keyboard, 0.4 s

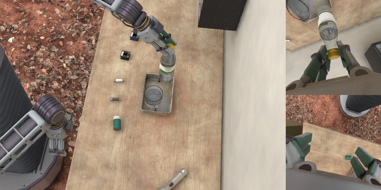R -278 1288 530, 0 100 0, 12 0 99, 112. L 110 1222 888, 65 75 -15, 23 0 97, 30. Camera 1528, 1 88 48, 100 -1 0

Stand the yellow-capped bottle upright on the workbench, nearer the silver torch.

L> r14 x6
